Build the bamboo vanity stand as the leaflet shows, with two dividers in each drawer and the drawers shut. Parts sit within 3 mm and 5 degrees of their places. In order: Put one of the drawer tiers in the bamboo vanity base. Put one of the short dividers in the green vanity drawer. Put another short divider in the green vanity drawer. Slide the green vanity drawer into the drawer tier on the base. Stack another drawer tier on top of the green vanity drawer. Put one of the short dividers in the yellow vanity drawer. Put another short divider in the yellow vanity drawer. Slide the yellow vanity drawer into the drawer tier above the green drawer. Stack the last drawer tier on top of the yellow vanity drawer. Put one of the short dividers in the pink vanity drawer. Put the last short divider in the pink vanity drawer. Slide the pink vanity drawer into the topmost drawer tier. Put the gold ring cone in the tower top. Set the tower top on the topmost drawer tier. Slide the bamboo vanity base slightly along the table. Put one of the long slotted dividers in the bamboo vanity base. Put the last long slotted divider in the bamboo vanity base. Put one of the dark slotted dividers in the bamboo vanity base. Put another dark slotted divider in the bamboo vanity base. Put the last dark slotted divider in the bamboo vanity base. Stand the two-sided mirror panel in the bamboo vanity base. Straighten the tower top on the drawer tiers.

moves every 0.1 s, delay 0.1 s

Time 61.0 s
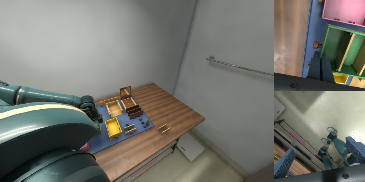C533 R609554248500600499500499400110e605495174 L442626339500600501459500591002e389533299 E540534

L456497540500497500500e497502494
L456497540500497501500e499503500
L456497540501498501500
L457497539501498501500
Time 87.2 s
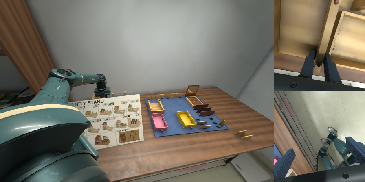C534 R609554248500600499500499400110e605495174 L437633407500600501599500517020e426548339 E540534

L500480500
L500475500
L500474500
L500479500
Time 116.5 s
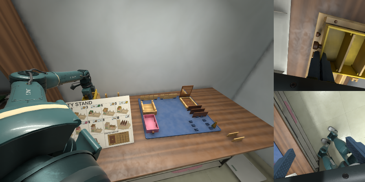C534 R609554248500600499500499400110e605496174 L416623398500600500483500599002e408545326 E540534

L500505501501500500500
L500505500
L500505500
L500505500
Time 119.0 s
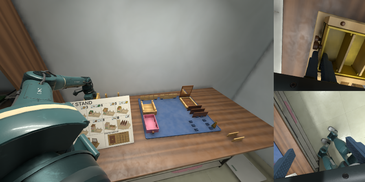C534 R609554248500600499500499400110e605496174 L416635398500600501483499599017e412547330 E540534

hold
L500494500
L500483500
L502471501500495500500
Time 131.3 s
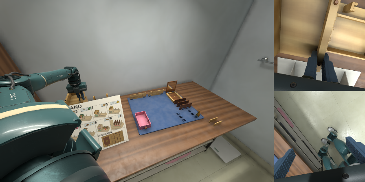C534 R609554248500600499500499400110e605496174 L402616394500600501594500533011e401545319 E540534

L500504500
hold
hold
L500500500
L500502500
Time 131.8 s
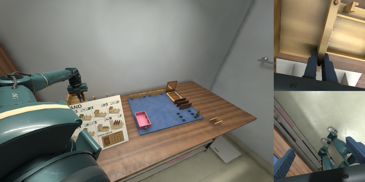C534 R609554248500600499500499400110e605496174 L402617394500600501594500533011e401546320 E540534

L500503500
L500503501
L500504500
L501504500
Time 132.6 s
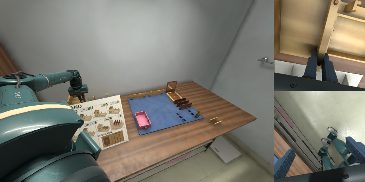C534 R609554248500600499500499400110e605496174 L402621394500600501594500533011e402546321 E540534

L500505500
hold
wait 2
L500500500
hold
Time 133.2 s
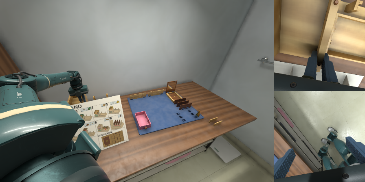C533 R609554248500600499500499400110e605496174 L402622394500600501594500533011e402546321 E540534

hold
hold
L500501501500500500510
L500501501500500500509
hold
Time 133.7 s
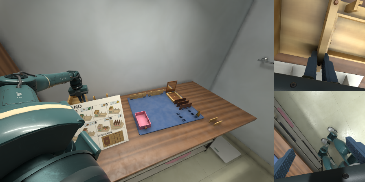C533 R609554248500600499500499400110e605496174 L402622394500600501594500533015e403546321 E540534

hold
L500497499
L500489499
L500482500
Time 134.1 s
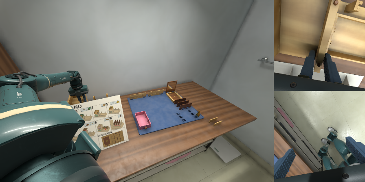C534 R609554248500600499500499400110e605496174 L402621394500600501594500533020e402545320 E540534

L500477500
L501475500
L500480500
L500488500
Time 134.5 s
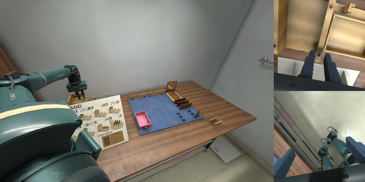C534 R609554248500600499500499400110e605496174 L402611394500600501594500533020e400545319 E540534

L500495500
hold
hold
hold
B505496495
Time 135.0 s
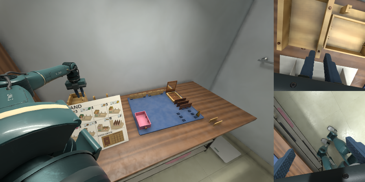C534 R609554248500600499500499400110e605496174 L402609394500600501594500533020e400545318 E540534

B516489486
L502499500 B529481476
B539474468
B543470463
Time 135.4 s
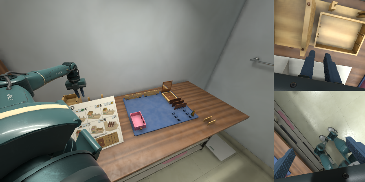C533 R609554248500600499500499400110e607496173 L402609394500600501594499533020e405545321 E540534

B543470463
B538473467
B529480475
B517488485
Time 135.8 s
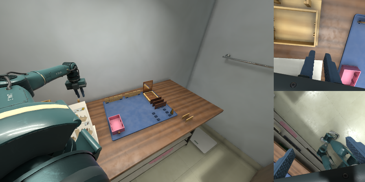C534 R609554248499600499500499400110e605496173 L402608394500600501594500533020e402545319 E540534

B508496493
B511499492
B525498482
B540495471
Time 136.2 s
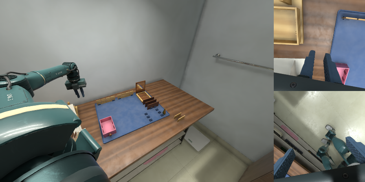C533 R609553248500600500500500400110e607496175 L402609394500600501594499533020e404545321 E540534

B550492464
B554491462
B551492464
B542494470
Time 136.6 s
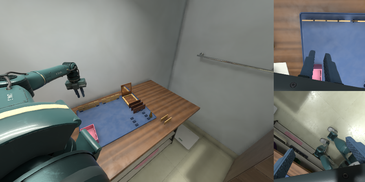C534 R609554248500600499500499400110e606496174 L402609394500600501594500533020e403545321 E540534

B528496479
B513498491
hold
hold
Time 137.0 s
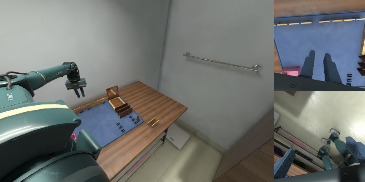C534 R609554248499600499500499400110e604496173 L402609394500600501594500533020e400545318 E540534

hold
hold
hold
hold
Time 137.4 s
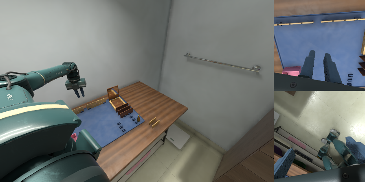C534 R609554248500600499500499400110e605496174 L402609394500600501594500533020e400545318 E540534

L510502498500495500500
L523505496500490500500
L536507495500485500500
L547509494500480500500
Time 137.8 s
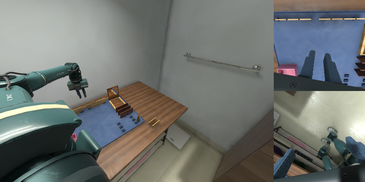C534 R609554248500600499500499400110e605496174 L409610392500600501590500543020e400545318 E540534

L553511492500478500500
L555511491500476499500
L557511491500475499500
L557511492500475499500
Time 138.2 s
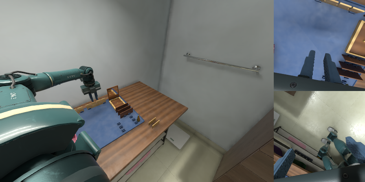C534 R609554248500600499500499400110e605496174 L433615389500600501570499571020e403545322 E540534

L556511492499475500500
L556511492499475500500
L556511492500476499500
L556511492501476499500e527499522
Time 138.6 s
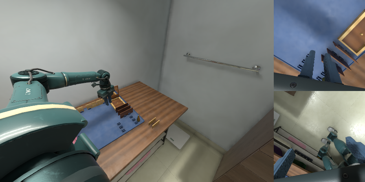C534 R609554248500600499500499400110e605496174 L461621385500600500535500594020e412545330 E540534

L556511491500475500500e530498522
L557511492500475500500e535499522
L556511492500475500500
L556511492500475499500
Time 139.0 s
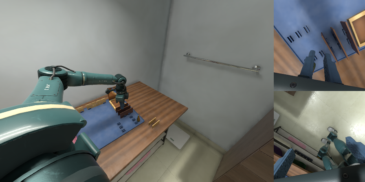C534 R609554248500600499500499400110e605496174 L483625381500600500503500600020e428545340 E540534

L556511492500476499500
L556511492500476500500
L556513492500476500500
L555514493501476500500
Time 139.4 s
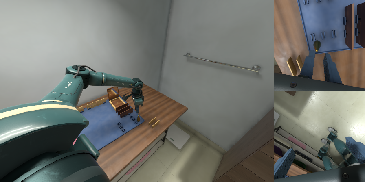C534 R609554248500600499500499400110e605496174 L508630377500600500467500594020e448548346 E540534

L550516493501478500500
L544518494500481499500
L529522496500487499500
L515523498501493500500
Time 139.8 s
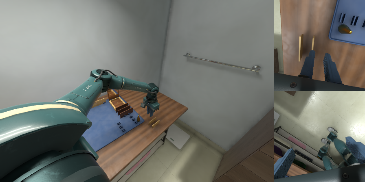C534 R609554248500600499500499400110e605496174 L529638374500600500439500580020e467555346 E540534

L505518499
L501512500
L499506501500500499500
hold
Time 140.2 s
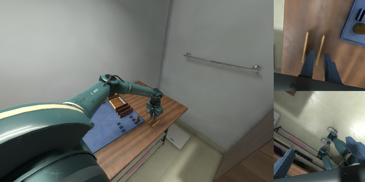C534 R609554248500600499500499400110e605496174 L532645374500600501436499577020e469558345 E540534

hold
hold
L500507500
L500514499
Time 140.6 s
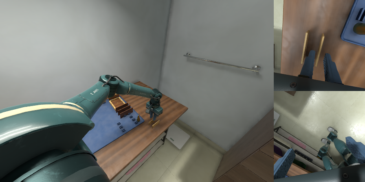C533 R609554248500600499500499400110e605496174 L532646374501600501436500577020e469559345 E540534

L499515499
L499512500
L500507500
hold
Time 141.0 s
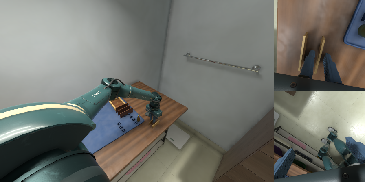C534 R609554248500600499500499400110e605496174 L531651374501600501436500577020e471561344 E540534

hold
L500500500500500501480
hold
hold
hold
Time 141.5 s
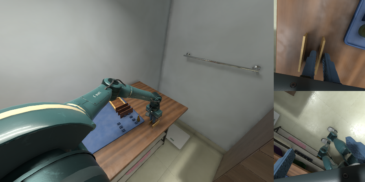C534 R609554248500600499500499400110e605496174 L531652374500600501436499577007e471562344 E540534

hold
hold
L500498500
L499489500e495490502
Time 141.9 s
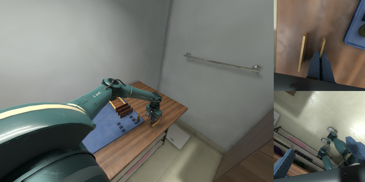C534 R609554248500600499500499400110e605496174 L531651374500600501436499577003e471561344 E540534

L496477499500497500500e488483504
L485467495500490500500e475476506
L473462490499482500500
L463462487499475500500
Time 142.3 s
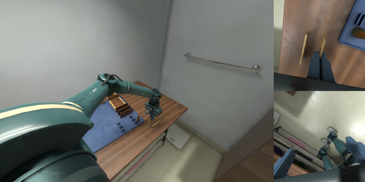C534 R609554248500600499500499400110e605496174 L527640372500600501429499570003e461552347 E540534

L456466485499470500500
L450475483500467500500
L447484482500464501500
L445494481499462501500
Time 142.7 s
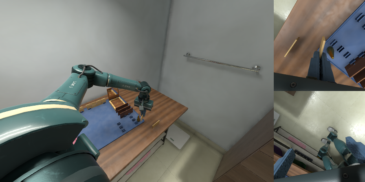C534 R609554248500600499500499400110e605496174 L507627366501600501405500530003e436545343 E540534

L444500481499462500500
L443503481499462500500
L443503481500462501500
L444503481500461501500
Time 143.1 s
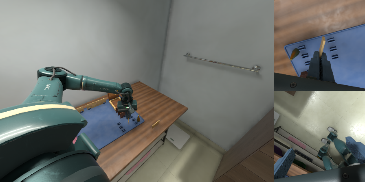C534 R609554248500600499500499400110e605496174 L482627358500600501404501473003e413546331 E540534

L445503481500461500500
L444503481499462500500e460500452
L444502481499462500500e464503449
L445502481500462501500
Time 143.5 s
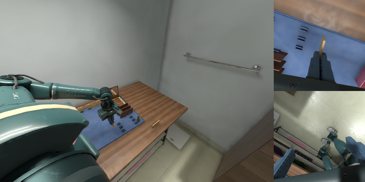C534 R609554248500600499500499400110e605496174 L454628348500600500442501419003e394546310 E540534

L444503481500462501500
L444503481500462500500
L445503482500462500500e484499445
L444503482500462501500e490502449
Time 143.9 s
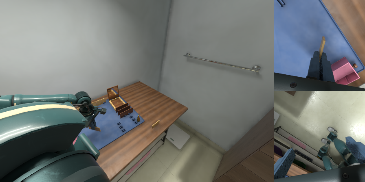C534 R609554248500600499500499400110e605496174 L432629341500600501490501401003e385545286 E540534

L445503482500463501500e494500453
L448502482500465500500e498498460
L453503484500468500500e500499467
L467511489500478500500e501504482
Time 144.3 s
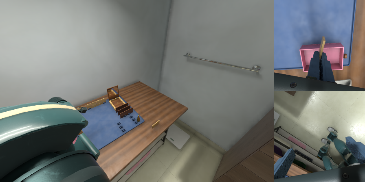C534 R609554248500600499500499400110e605496174 L408630333500600501544501410003e383545267 E540534

L482518494500488500500e501508495
L493516499500495501500
L498511500
L500506501
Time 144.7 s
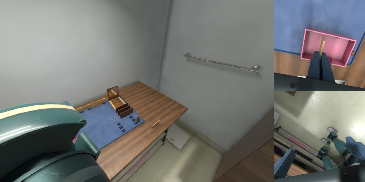C534 R609554248500600499500499400110e605496174 L400637331499600500559501419003e383548266 E540534

hold
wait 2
L500500499
L500502499
L500503500
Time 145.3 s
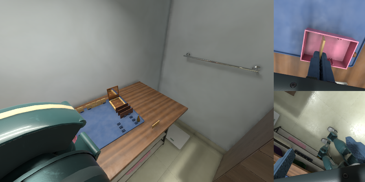C534 R609554248500600499500499400110e605496174 L400639331499600500558501419003e383548266 E540534

L500504500500500499500
L500504500
L500504500
L500505500
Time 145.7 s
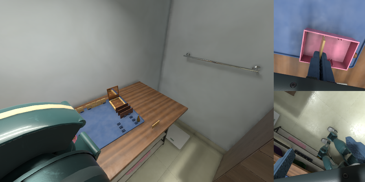C534 R609554248500600499500499400110e605496174 L400640331500600500558500419003e383548267 E540534

L500505500
L500505500
L500505500
L500505500
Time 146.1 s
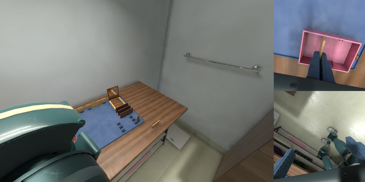C534 R609554248500600499500499400110e605496174 L400643331500600500558500419003e383549268 E540534

L500505500
L500505500
L500505500
L500505500
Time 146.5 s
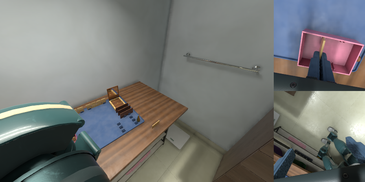C534 R609554248500600499500499400110e605496174 L400645331500600500558500419003e383550269 E540534

L500505500
L500505500
L500505500
L500505500
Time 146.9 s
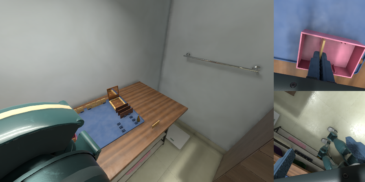C534 R609554248500600499500499400110e605496174 L400647331500600500558500419003e383551270 E540534

L500505500
L500505500e500504499
L500505500e500505499
L500504500
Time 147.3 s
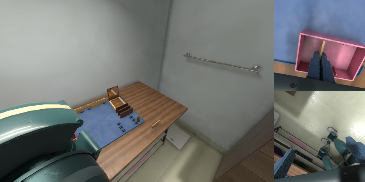C534 R609554248500600499500499400110e605496174 L400649331500600500558500419003e383552270 E540534

hold
hold
hold
L500500500500500500517
hold
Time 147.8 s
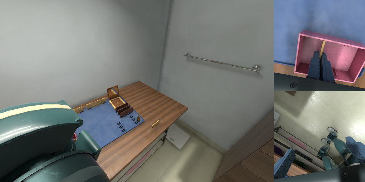C534 R609553248500600499500499400110e605495174 L400649331500600500558500419003e383552270 E540534

hold
hold
hold
hold
L500494500
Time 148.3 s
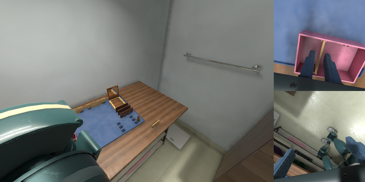C534 R609553248500600499500499400110e605495174 L400649331500600500558500419020e383552270 E540534

L500483500
L509476502500506500500
L524473506500516500500
L539478511500525500500e500494516
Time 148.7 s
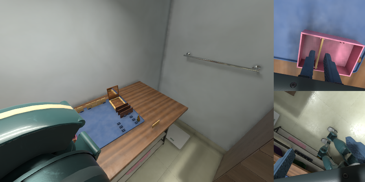C533 R609553248500600499500499400110e605495174 L403641332500600501553501415020e383547270 E540534

L550489514500532500500e502500531
L555498516500536500500e504500543
L557501515500537500500e508500550
L557501515500537500500e513501553
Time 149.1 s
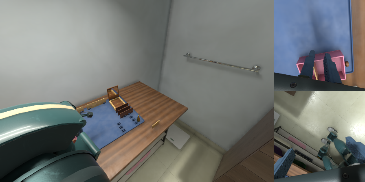C534 R609554248500600499500499400110e605496174 L426637338500600501505501400020e385547288 E540534

L557500515500537500500e519501556
L557500516500537500500e525498558
L556501516500537500500e531495558
L556500516500537499500
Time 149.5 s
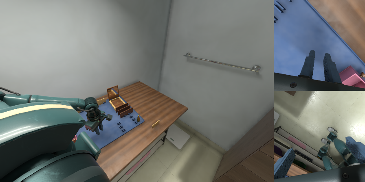C534 R609554248500600499500499400110e605495174 L451637344499600501450500414020e397546313 E540534

L557500515500536499500
L557501515500536500500
L557501516500537500500
L557500516500537500500
